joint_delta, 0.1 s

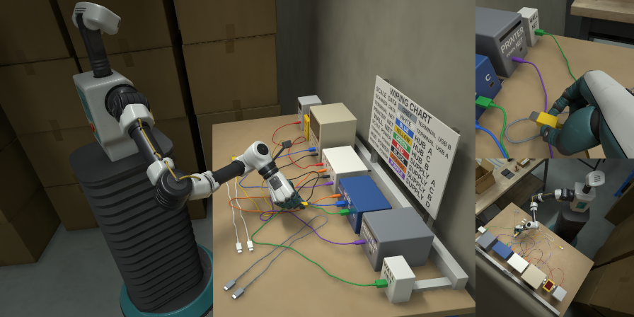R joints -15 61 105 9 -89 150, 366 -622 928, 50 -28 -82, -50 -87 -1, 5, tips 17 32 124, 16 58 125, 7 46 62, -10 43 56, -22 42 51. Torso joints 370. Base. Camera -219 -1236 1658, 43 73 -53, 82 -56 -10

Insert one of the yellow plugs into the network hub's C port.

R498501507499494503495t501512496i502487495m500500500r500500500l501499500 B507461499
